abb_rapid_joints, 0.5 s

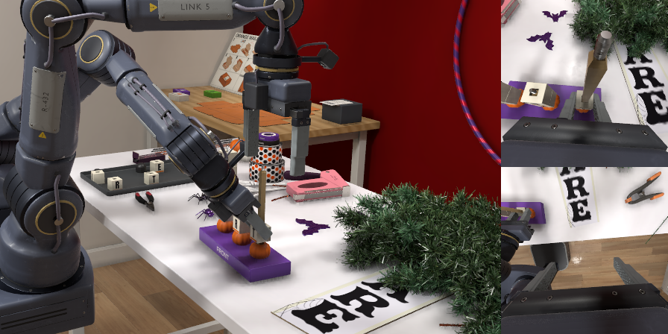R joints -3 1 -36 75 -16 93 -36, 321 -501 302, 0 0 -100, 0 -100 0, 110. L joints -50 69 21 70 -77 62 96, 453 -278 88, 64 -6 -77, -9 -100 0, 29. Torso joints 503. Base. Camera -254 -1316 571, 53 80 -27, 84 -54 3
T_ROB_R: MoveAbsJ [-2.8,1.1,-36.1,74.9,-16.1,92.8,-35.7], vmax, fine, tool0;
T_ROB_R: g_MoveTo 110.0;
T_ROB_L: MoveAbsJ [-50.1,68.9,20.6,70.5,-77.0,61.9,96.5], vmax, fine, tool0;
T_ROB_L: g_MoveTo 29.2;
Set_torso [503.4];
Set_base [0.0,0.0,0.0];

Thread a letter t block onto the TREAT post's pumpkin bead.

T_ROB_L: MoveAbsJ [-50.2,69.4,20.2,70.8,-77.3,61.4,97.1], vmax, fine, tool0;
T_ROB_L: g_MoveTo 44.2;
